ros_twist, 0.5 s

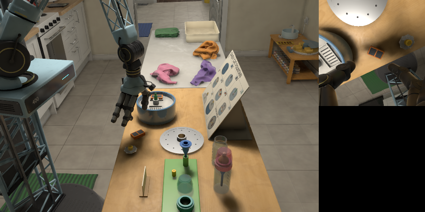R 457 213 127, 1 -1 -100, -33 -94 1, 76, tips 0 -51 176, 30 125 157, 0 49 178, -30 122 159. Base. Camera 877 -820 804, -25 82 -51, 96 27 -5

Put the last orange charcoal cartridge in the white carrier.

twist: {linear: {x: -0.004, y: -0.028, z: -0.049}, angular: {x: 0.02, y: 0.02, z: -0.58}}
gripper: {position: 0.077}
thumb: {thumb_x: 0.000, thumb_y: 0.000, thumb_z: 0.000}
index: {index_x: 0.000, index_y: 0.000, index_z: 0.000}
middle: {middle_x: 0.000, middle_y: 0.000, middle_z: 0.000}
ring: {ring_x: 0.000, ring_y: 0.000, ring_z: 0.000}
cmd_vel: {linear: {x: 0.000, y: 0.000}, angular: {z: 0.000}}
